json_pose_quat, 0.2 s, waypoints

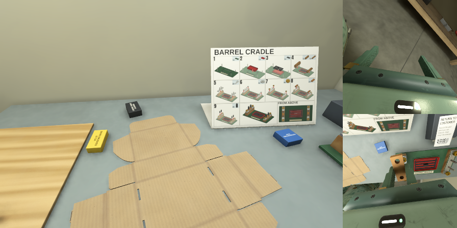R 475 -621 1115, 0 0 -100, -1 -100 0, 27. L -113 357 383, -86 -8 -51, -27 91 31, 110. Base. Head -14 34. Camera 222 -22 1238, 80 -20 -56, -25 -97 0
{"right": {"position": [0.475, -0.621, 1.115], "rotation": [0.001, 1.000, -0.006, 0.001], "gripper": 0.027}, "left": {"position": [-0.113, 0.357, 0.383], "rotation": [0.491, 0.198, -0.846, -0.068], "gripper": 0.110}, "base": [0.000, 0.000, 0.000], "head": [-0.248, 0.599]}

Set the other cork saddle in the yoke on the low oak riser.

{"right": {"rotation": [-0.001, 1.000, -0.012, 0.001], "gripper": 0.000}, "left": {"position": [-0.113, 0.357, 0.384], "rotation": [0.489, 0.198, -0.847, -0.068]}, "base": [-0.010, -0.043, -0.028]}
